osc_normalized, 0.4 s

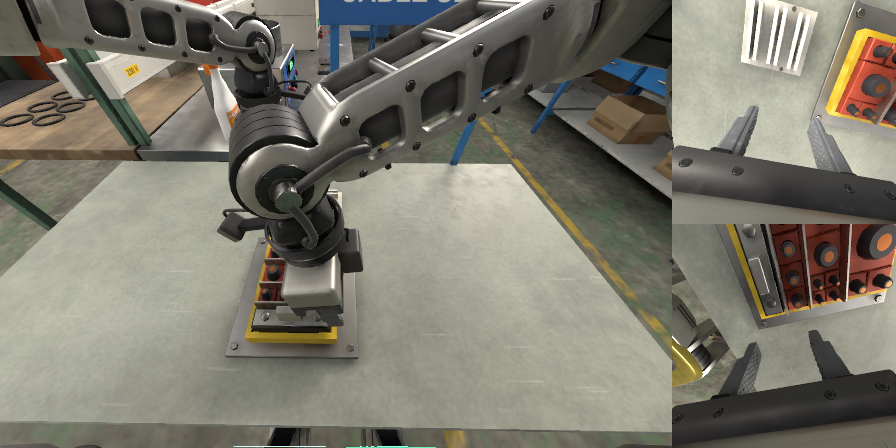R 257 1 122, 0 -18 -98, 100 -1 1, 58. L 511 120 134, 0 0 -100, -100 1 0, 60. Base. Head 0 49. Camera 118 0 420, 66 0 -75, 0 -100 0

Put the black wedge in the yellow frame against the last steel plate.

[0.058, -0.513, 0.063, 0.184, -0.005, 0.001, -0.09, 0.000, 0.000, 0.000, 0.000, 0.000, 0.000, -0.09, 0.000, 0.000, 0.000, 0.000, 0.000]
